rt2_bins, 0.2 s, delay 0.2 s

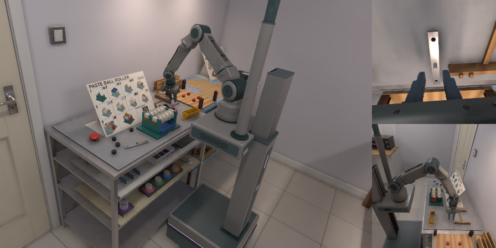R 566 -154 66, -1 -33 -94, 100 2 -1, 30. Base. Camera -427 1210 804, 47 -74 -48, -80 -58 12

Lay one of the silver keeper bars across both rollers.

0 128 128 128 128 128 128 185 128 128 128
